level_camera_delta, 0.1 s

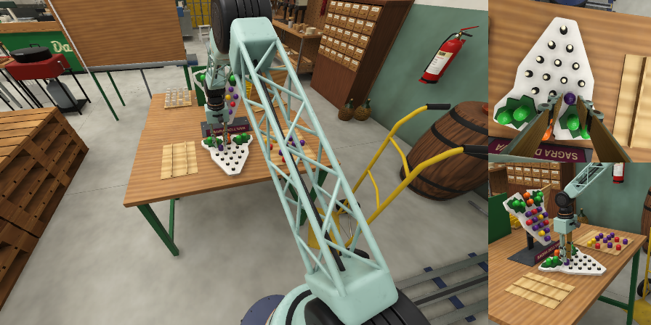R -144 700 882, 0 100 0, -97 0 -23, 39. Camera 1591, 0 70 71, 100 0 0

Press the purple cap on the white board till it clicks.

R500494500500500500500
